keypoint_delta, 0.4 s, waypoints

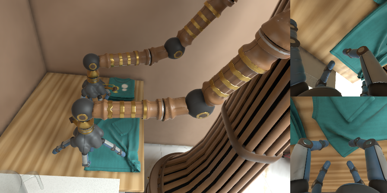R -194 739 778, 0 100 2, -77 1 -63, 93, tips 0 -57 179, 57 0 179, 0 56 179, -56 0 179. L -158 755 476, 0 100 0, -3 0 100, 44, tips 0 32 179, 146 0 158, 0 -32 179, -146 0 157. Camera 827, 7 63 77, 99 -12 0

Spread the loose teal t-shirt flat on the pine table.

R470516500527499514477499479t500483500i517500500m500517500r483500500 L489516500499499495498499504t500500500i500500500m500501500r500500500
